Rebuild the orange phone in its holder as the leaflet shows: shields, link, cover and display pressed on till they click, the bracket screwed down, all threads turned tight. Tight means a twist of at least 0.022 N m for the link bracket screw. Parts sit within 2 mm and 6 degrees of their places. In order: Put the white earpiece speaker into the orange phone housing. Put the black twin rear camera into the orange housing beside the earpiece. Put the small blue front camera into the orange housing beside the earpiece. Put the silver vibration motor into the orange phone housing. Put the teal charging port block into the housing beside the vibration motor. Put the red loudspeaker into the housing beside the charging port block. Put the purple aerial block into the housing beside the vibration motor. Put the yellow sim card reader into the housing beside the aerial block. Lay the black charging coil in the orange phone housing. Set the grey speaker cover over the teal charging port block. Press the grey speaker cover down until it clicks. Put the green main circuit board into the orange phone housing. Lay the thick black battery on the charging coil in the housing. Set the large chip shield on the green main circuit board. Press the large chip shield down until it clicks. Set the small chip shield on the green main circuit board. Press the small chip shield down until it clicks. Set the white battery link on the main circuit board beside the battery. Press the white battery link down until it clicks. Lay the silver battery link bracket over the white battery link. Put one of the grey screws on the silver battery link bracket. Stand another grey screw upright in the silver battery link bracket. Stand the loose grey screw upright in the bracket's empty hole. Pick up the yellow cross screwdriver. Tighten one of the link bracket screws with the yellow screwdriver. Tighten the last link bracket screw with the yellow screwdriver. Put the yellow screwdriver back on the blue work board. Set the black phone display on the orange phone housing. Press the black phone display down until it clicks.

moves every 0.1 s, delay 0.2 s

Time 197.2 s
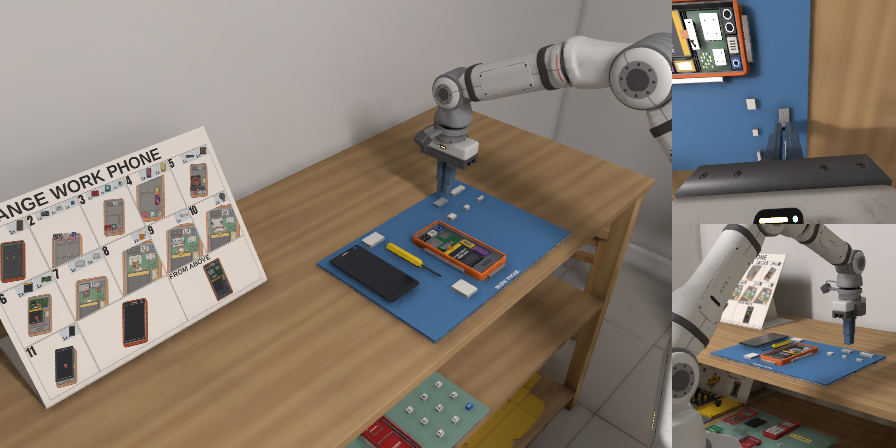C535 R558683541500600500428500569005e619591479

R493499451500501500500
R493499446499501500500
R494499446499502500500
R493500450
R494501454
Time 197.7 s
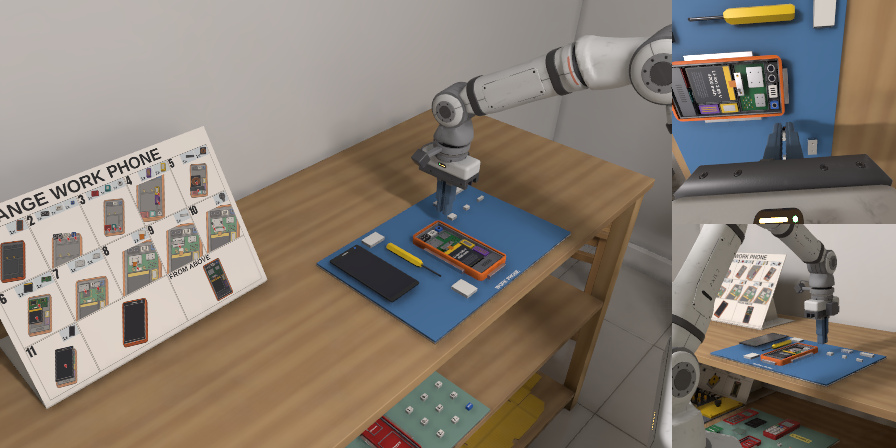C535 R555683516500600500429500570005e620581464

R496503467
R498505480499501500500
R498505491
R499504497500500500500
hold
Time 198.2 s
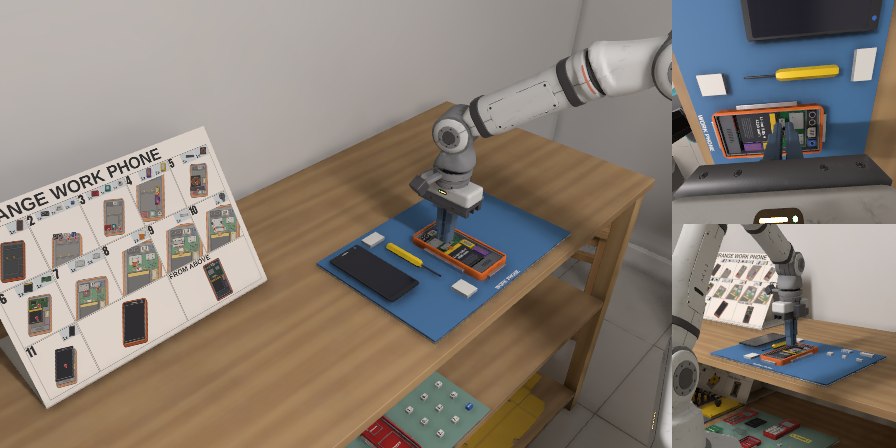C535 R553684499500600499430501571005e621578458

R501501500
hold
hold
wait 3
R500502501
R500503501
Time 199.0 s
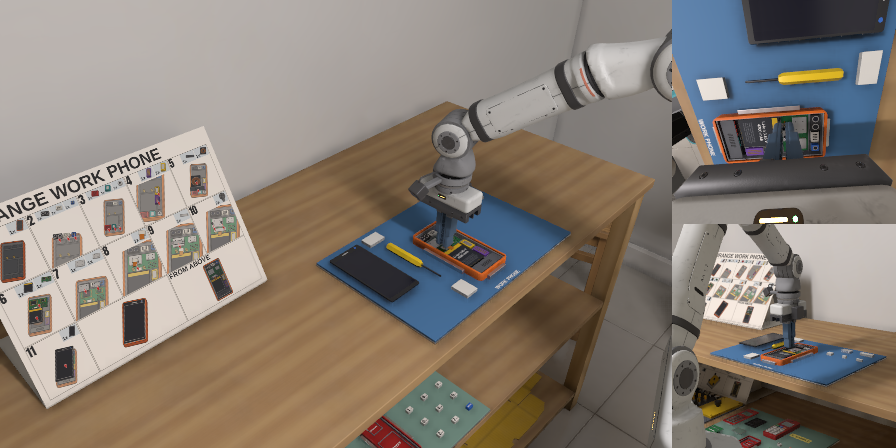C535 R552685498500600499430501571005e620579457

R500503500
R500502499
R500503500
R500503500
hold
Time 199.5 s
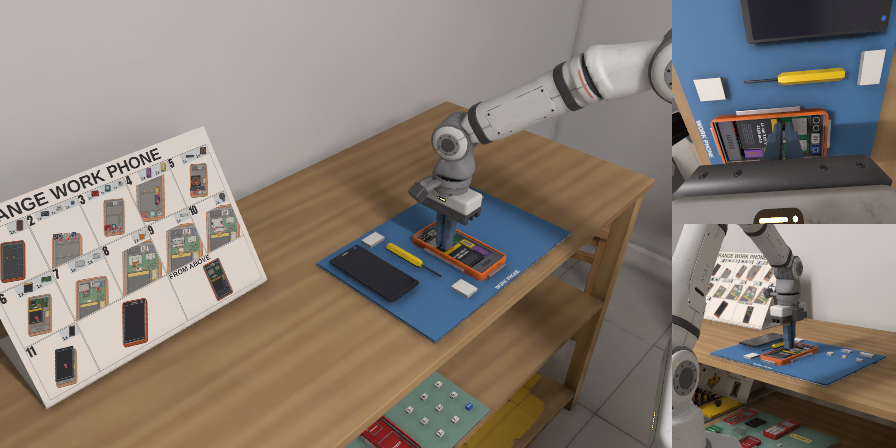C535 R552687498500600499430501571005e620579458

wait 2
R500500500
R500499500
R500498500
hold
R500500500
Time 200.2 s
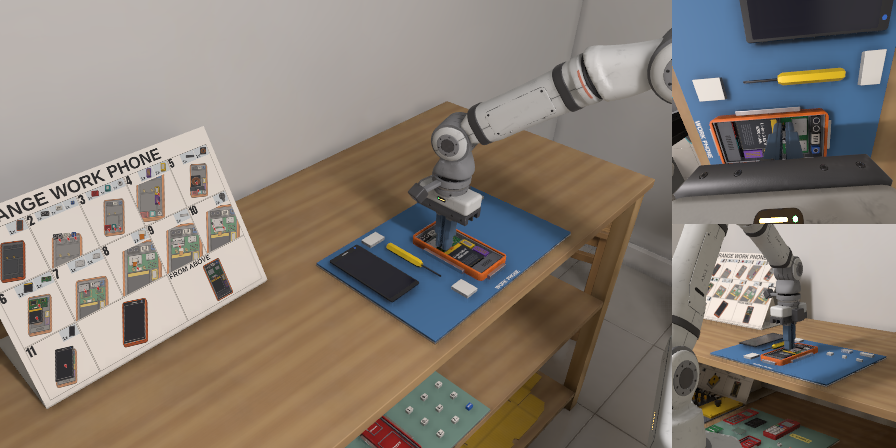C535 R552687498500600499430501571005e620579458

hold
R500502500
R500502500
hold
hold
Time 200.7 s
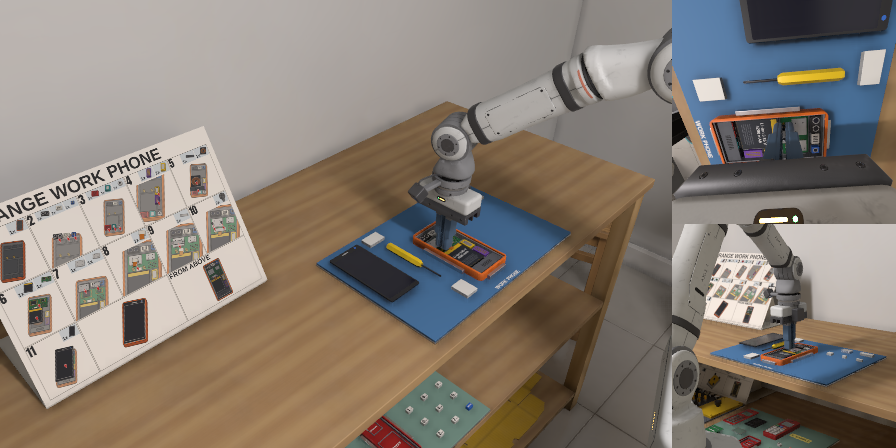C535 R552687498500600499430501571005e620579458

hold
R500500500
R500499500
R500498500
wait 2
R500501499
R500502499
R500502500
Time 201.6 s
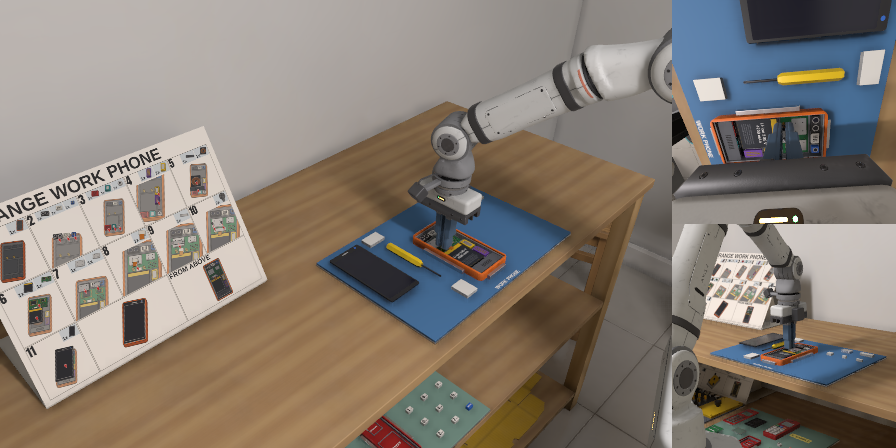C535 R552687498500600499430501571005e620579458

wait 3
R500500500
R500499500
R501498501
hold
hold
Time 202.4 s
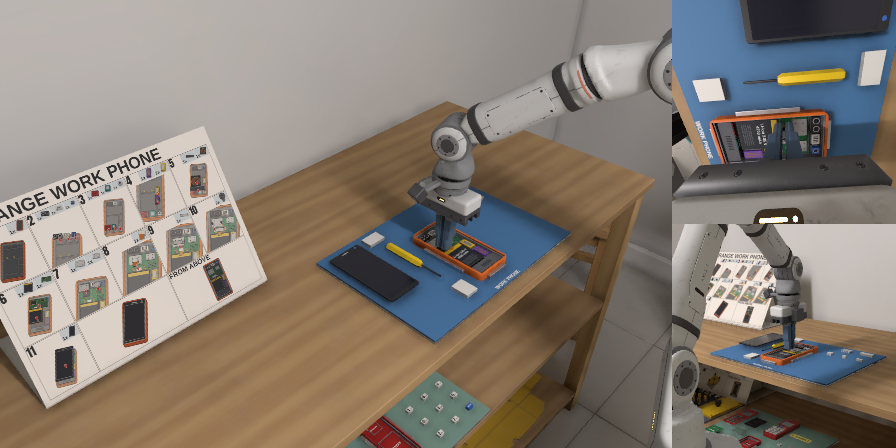C535 R552687498500600499430501571005e620579458

R500501500
R500502500
R500502500
hold
R500501500
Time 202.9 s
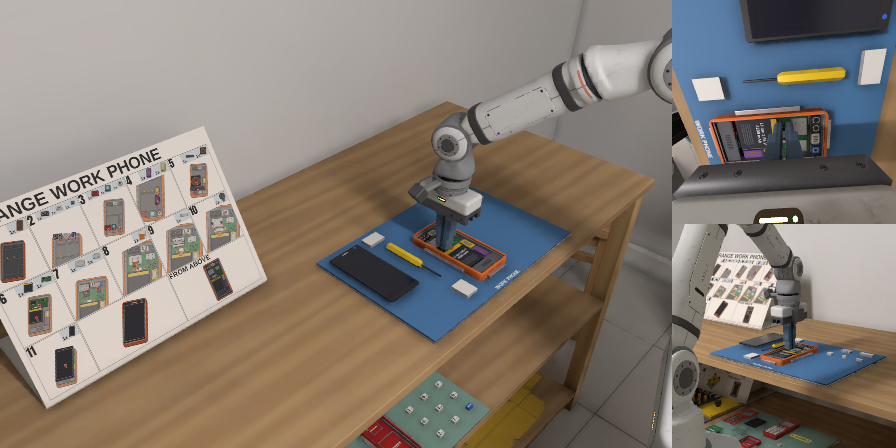C535 R552687498500600499430501571005e620579458

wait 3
R500502500
R500503500
hold
R501503500
hold
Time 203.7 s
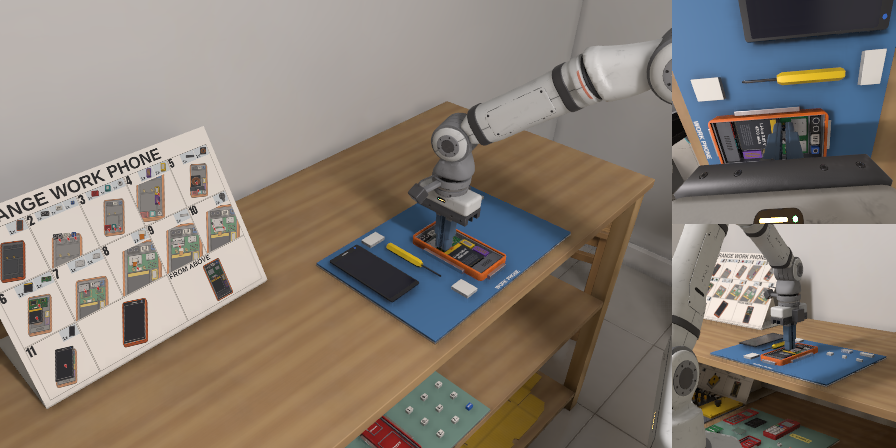C535 R552687498500600500430500571005e620579458

hold
hold
R500502500500500500510
R500501500500500500504
R500500500
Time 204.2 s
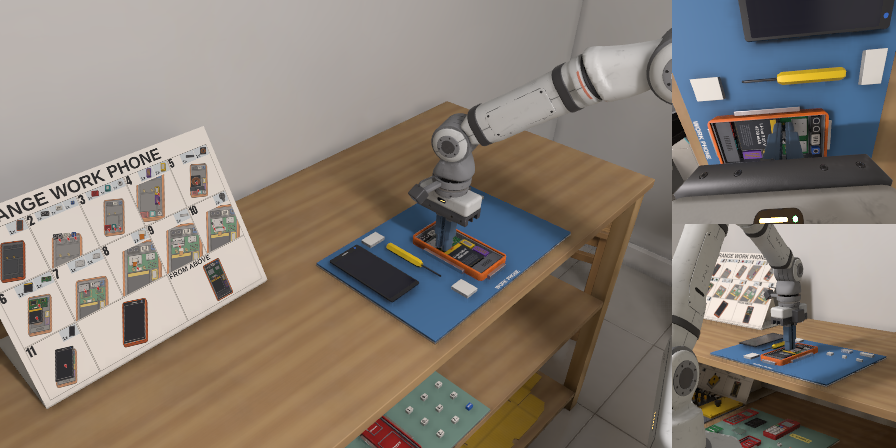C535 R552688498500600500430500571005e620579458

R500497500
R500496500
R500495500
R501495500
R500497500
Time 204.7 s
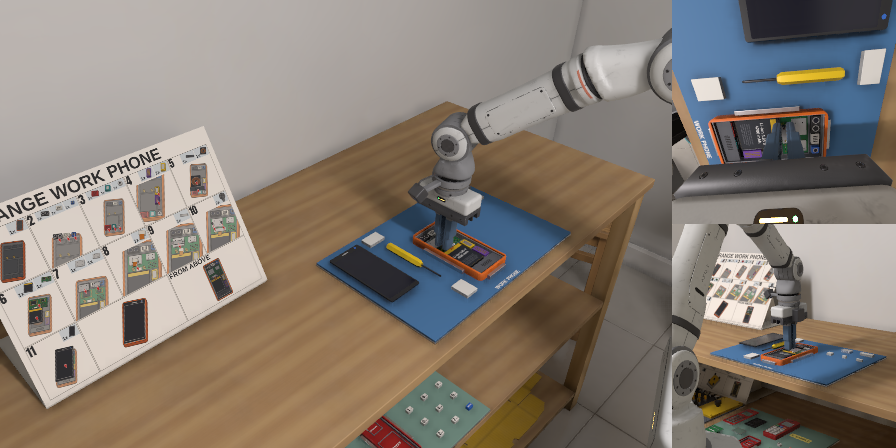C535 R552686498500600499430500571008e620579458

R500499500
hold
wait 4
R500497500
R500495500500501500500
R499492501499504501500
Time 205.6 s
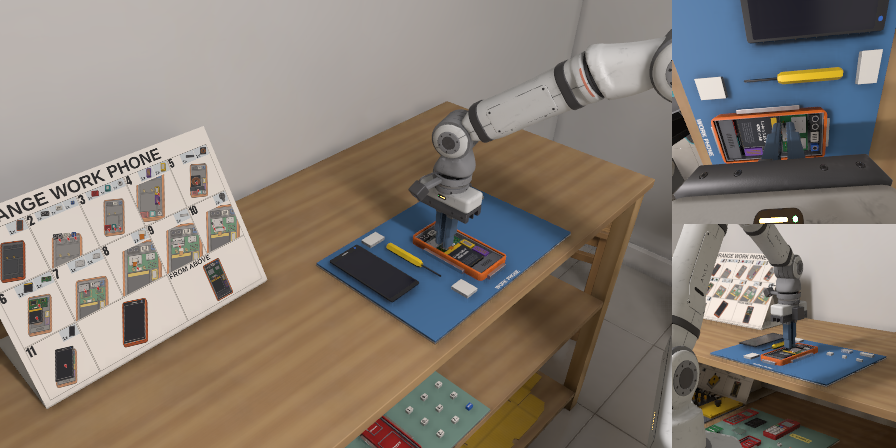C535 R552686498500600499430500571008e621579457

R499491503498507502500
R497493506496514504500
R495496508495522507500
R494498509495526509500
R495499510496528510500
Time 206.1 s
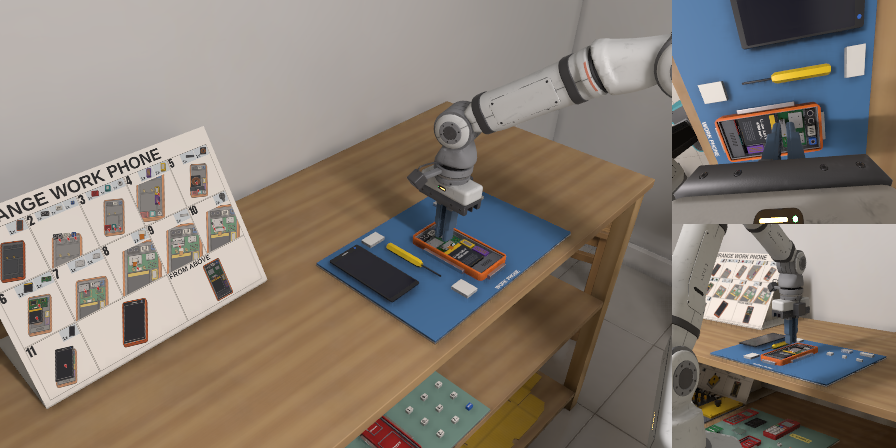C535 R552682500497600497439501579008e622578458

R494500510496529511500
R494500510497529511500
R494499510499529511500
R494499510500529512500
R494500510501529512500
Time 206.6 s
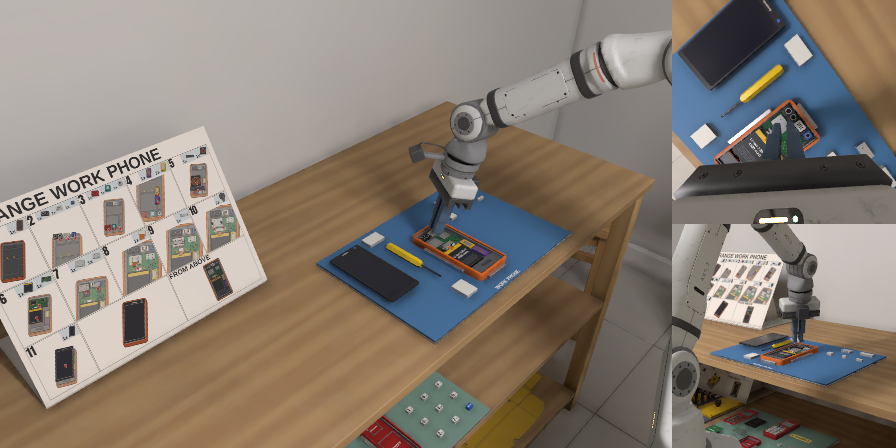C535 R548682506474597497492500600008e627576459

R494500510503528511500
R494499509504527510500
R494500509504527509500
R495500508504523508500
R496500506504518506500
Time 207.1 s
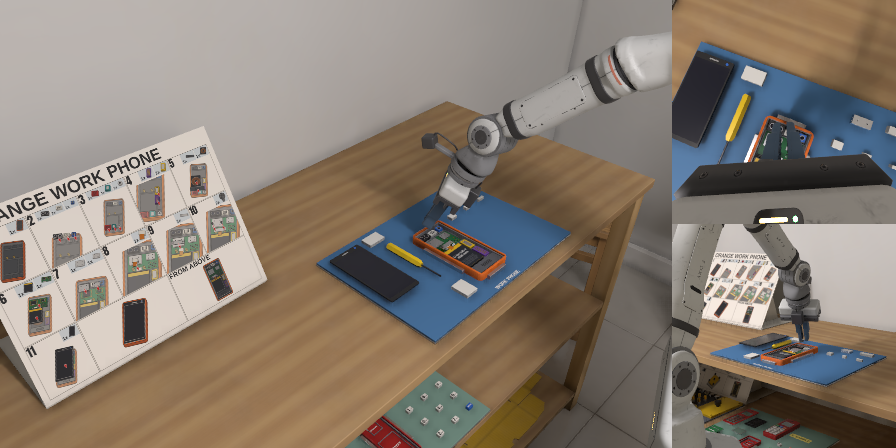C535 R545682511459589520543500590008e629574456

R497500505504516505500
R497501504503514505500
R497503504502511504500
R498504503502507502500
R499504501
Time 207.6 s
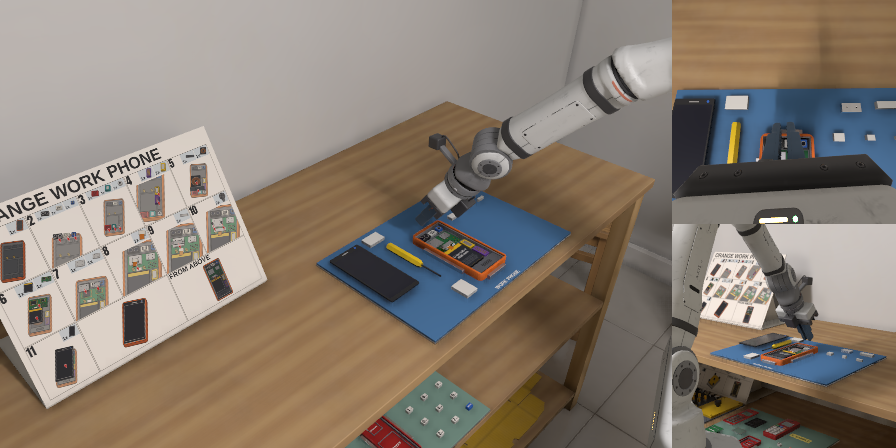C535 R543682514459583538569500572008e627574454

hold
hold
hold
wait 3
R498500503
R495501506
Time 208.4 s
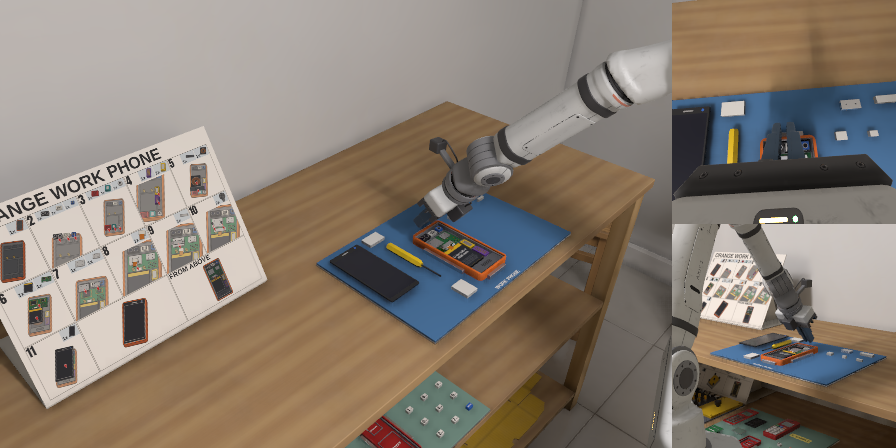C535 R542684515460582541572500569008e626575454

R489501513
R485502518
R486505517
R489507513
R494506507
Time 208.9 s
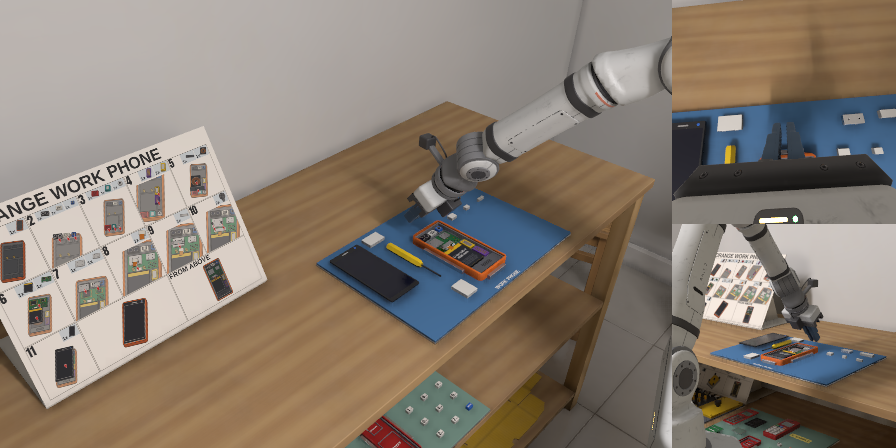C535 R537685521461582541572500569008e621578458

R498505502
R500502500
hold
hold
hold
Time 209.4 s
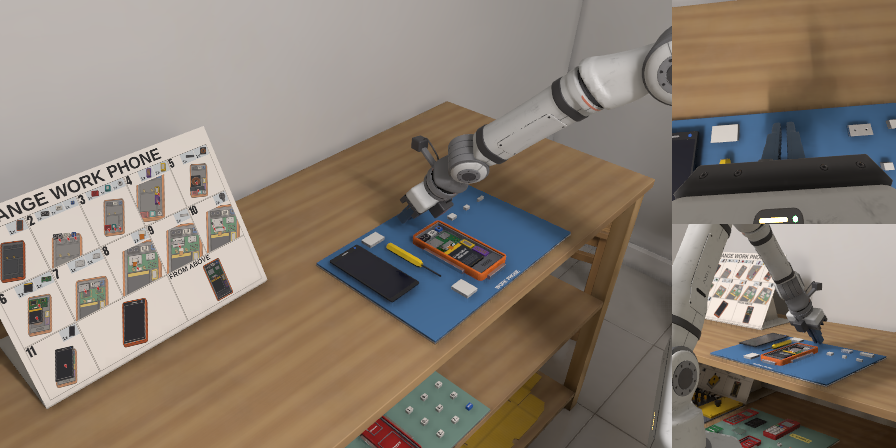C535 R535687523460582541572500570008e619580460

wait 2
R500496500
R501492500
R502488499498497498500
R503487497496494496500
R505489495494489493500
R507492492492484490500
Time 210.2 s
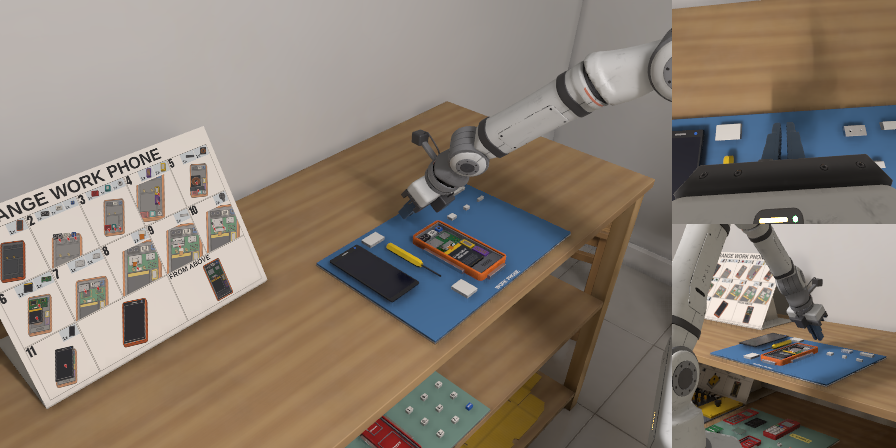C535 R536684523461584539570500572008e621579459

R507495489491480487500
R508498486490476484500
R509500485491474482500
R510500486493474481500
R511500486495474480500
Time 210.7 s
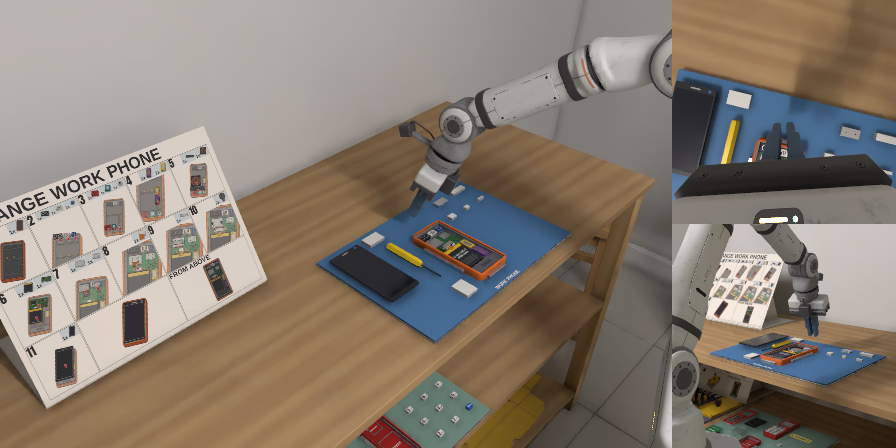C535 R540681516475596510537500593008e621580462

R511501486496474479500
R510501486498475479500
R510500486501475479500
R510500486503475479500
R510500486504474480500
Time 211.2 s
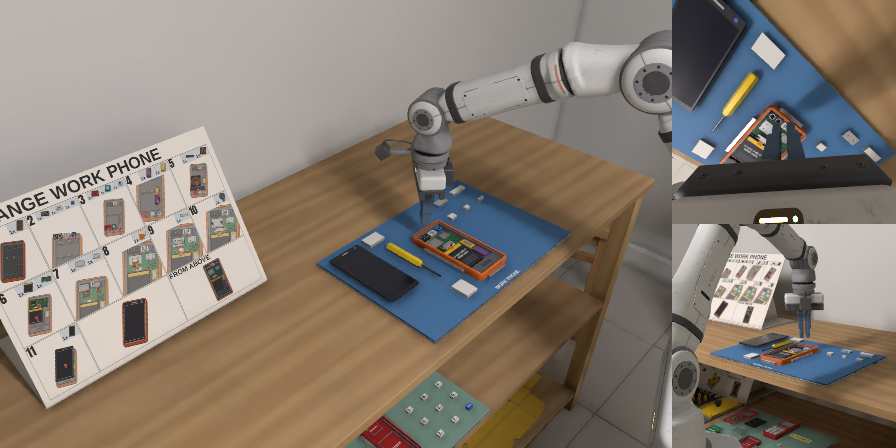C535 R546681509511599501490500599008e612586463

R510500486506474480500
R511499486509475481500
R510500487510477483500
R508500489509479486500
R506500492507485490500
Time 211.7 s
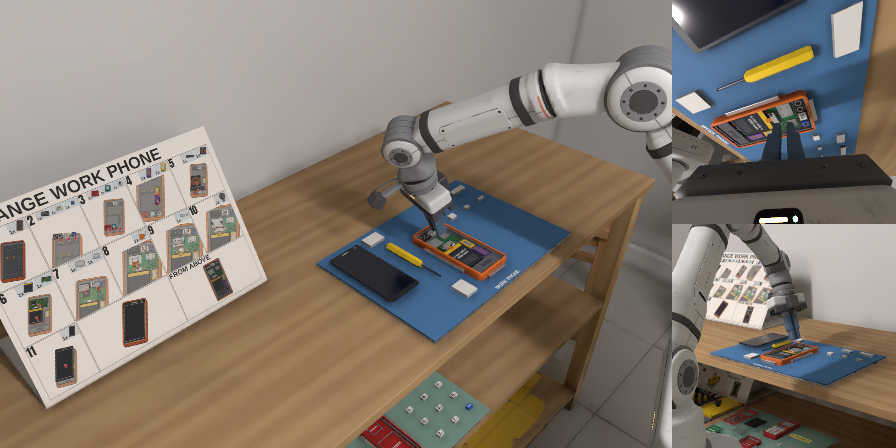C535 R551681502538590522449500586008e606588457

R503501495504491495500
R501504498502496498500
R501507499
R501508500
R500506500
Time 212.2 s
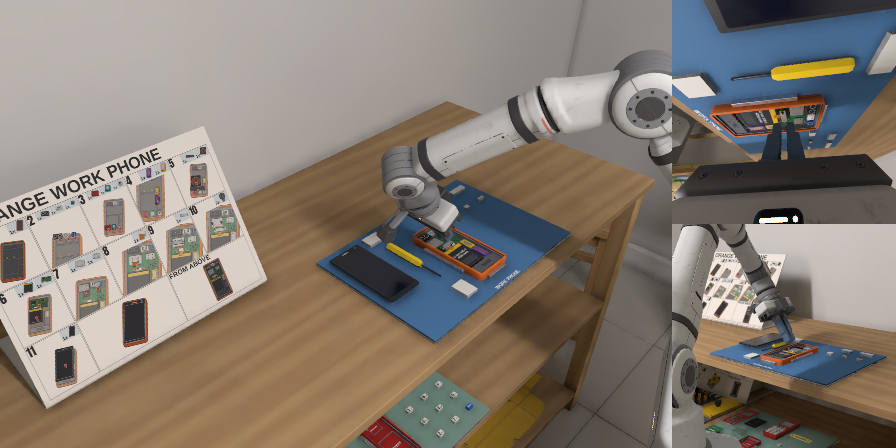C535 R553682499543582538433500574008e604588451

R500504500
hold
hold
hold
hold
hold
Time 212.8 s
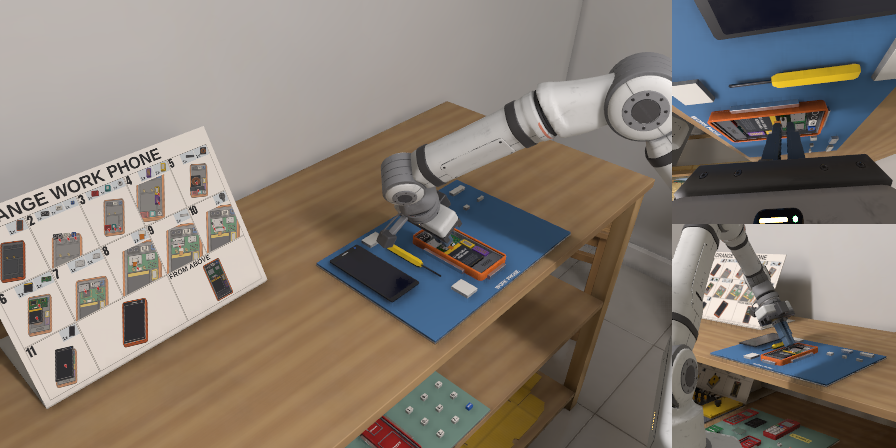C535 R553684499543582538433500574008e603588451

hold
R500500500500500500504
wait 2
R500502500
R500504500
R500504500
R501503500
R501502500
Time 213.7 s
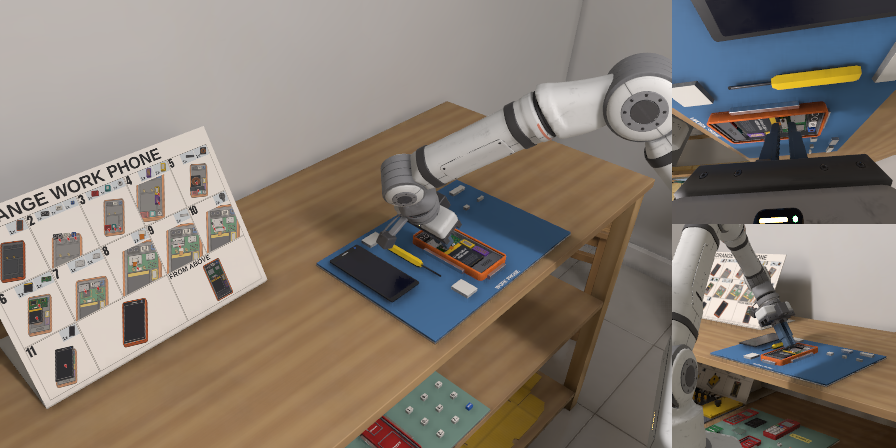C535 R553685499543582538433500574012e603589451

R500502500
hold
hold
hold
hold
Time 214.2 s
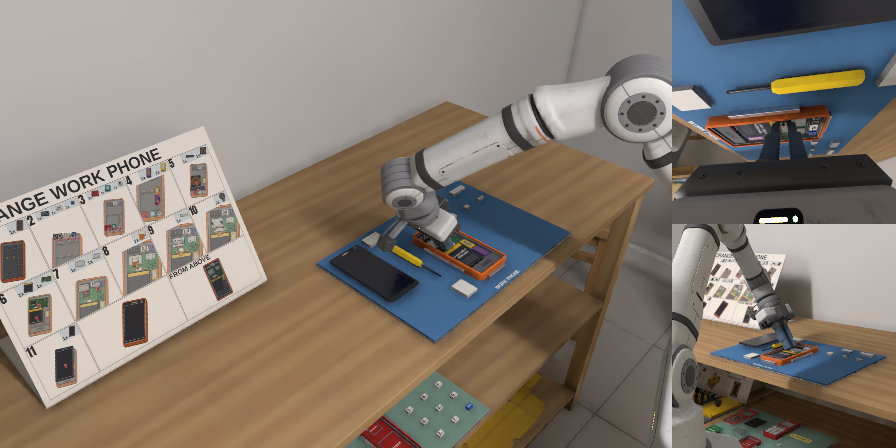C535 R553686499543582538433500574012e603589451

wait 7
R500499499
hold
hold
hold
hold
R501501501
hold
R500500500
hold
hold
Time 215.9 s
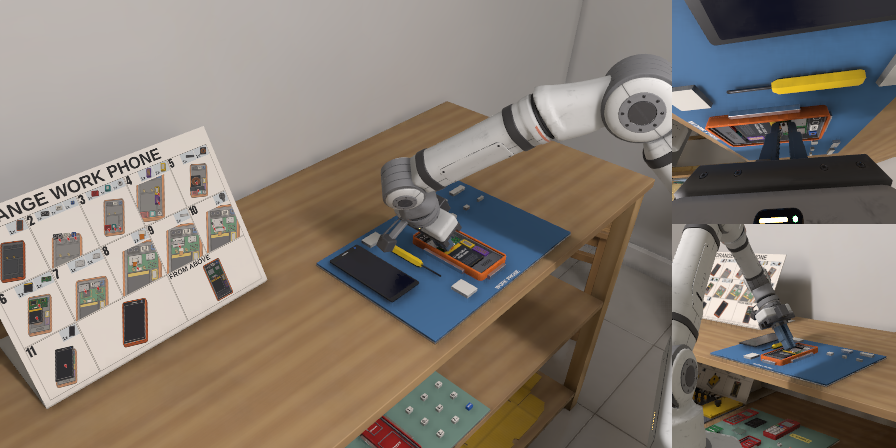C535 R553687499543582538433500574012e603589451

hold
R501500500500500500497
hold
R500500500500500500497
hold
hold
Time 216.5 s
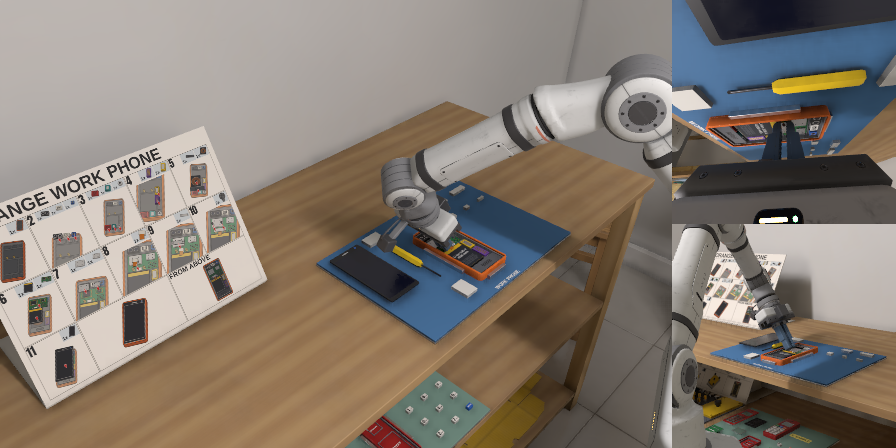C535 R553686499543582538433500574005e603589451

hold
hold
R500500500500500500507
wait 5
R500499500
R500498500
R500497500
R501497500
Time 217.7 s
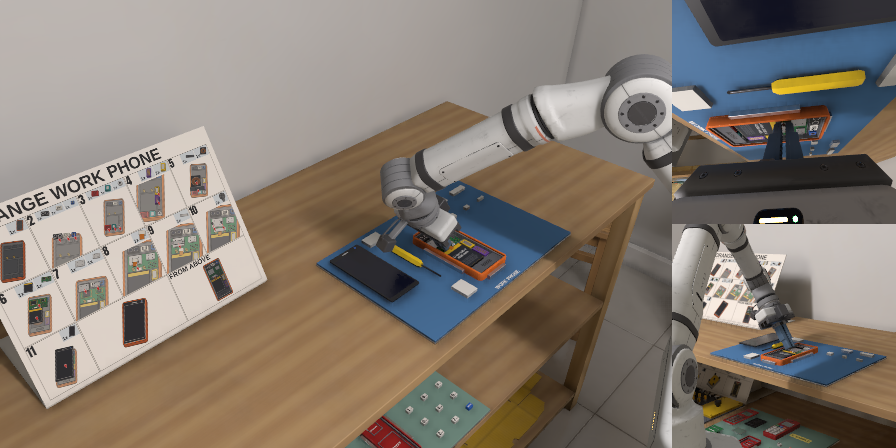C535 R553686499543582538433500574005e603589451

R501496500
R500496500
R500497500
hold
hold
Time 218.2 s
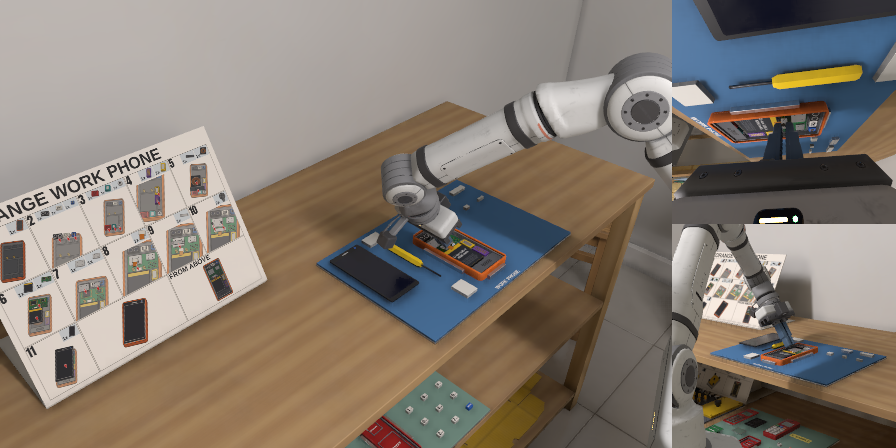C535 R553684499543582538433500574005e603588451

hold
R500498500
R500495500
R500492501
R500492502499500500500
R500494509497500503500
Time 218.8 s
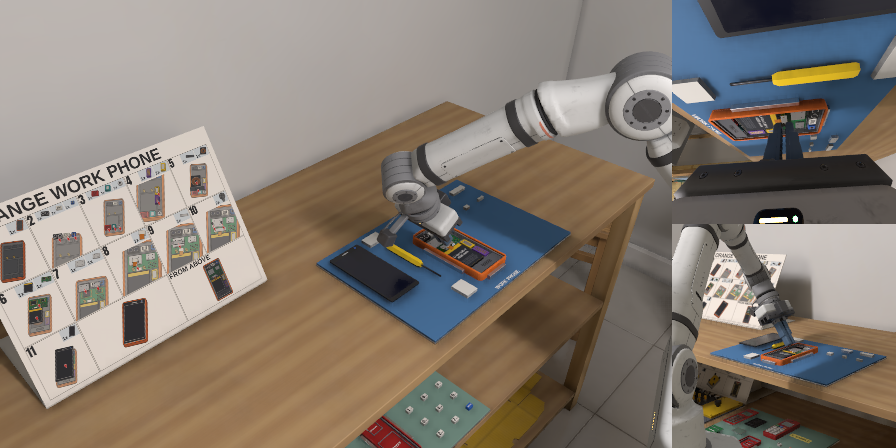C535 R553683499543582538433500574005e604588451

R500496519494500507500
R500498532490499511500
R500500542487499514500
R500501548485499516500
R500500550485498517500
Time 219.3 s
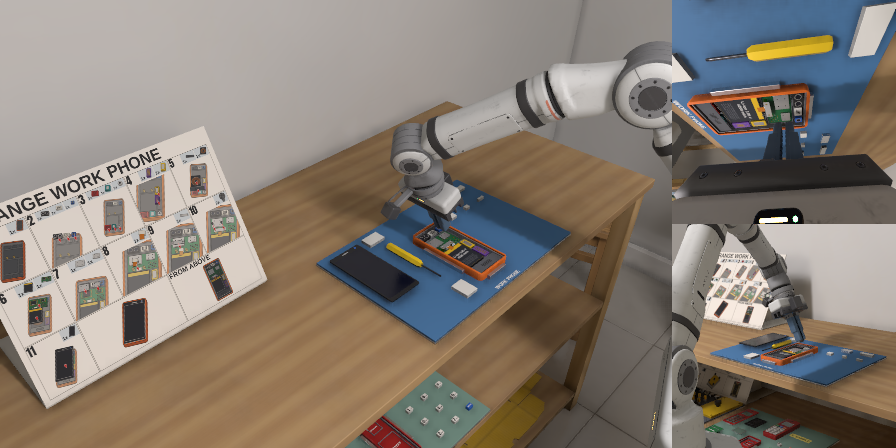C535 R553681512530592526432501574005e610586459

R500502547485498517500
R500505542487499515500
R500509531490500511500
R500511519494500506500
R500510508498499503500
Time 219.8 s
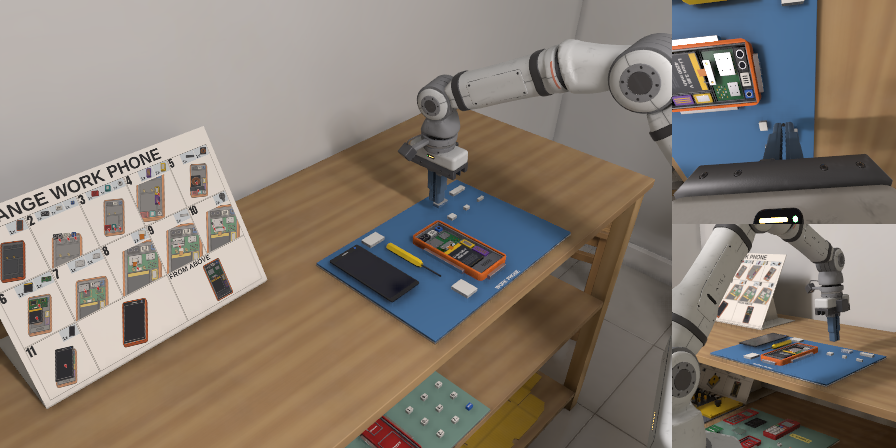C535 R553683535503600501431501572005e616591476

R500508502
R501504499500500500500
hold
R500500500
hold
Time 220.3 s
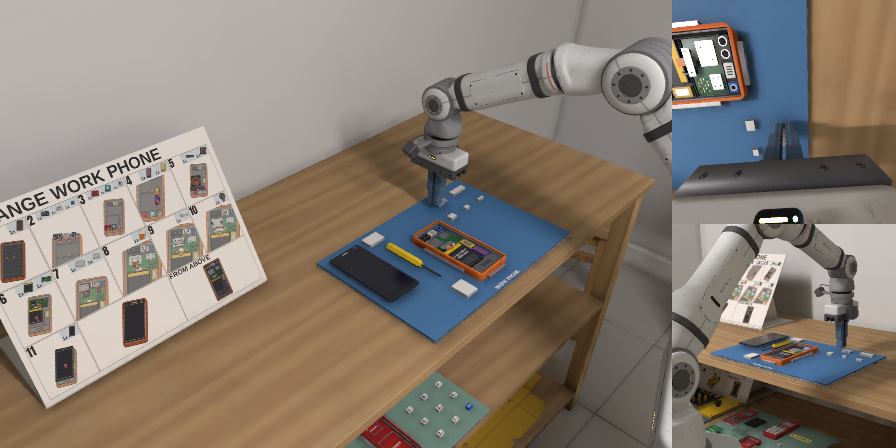C535 R553687537500600499430501572005e615592478

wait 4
R502502501
R504504501
R503504501
R502502501
hold
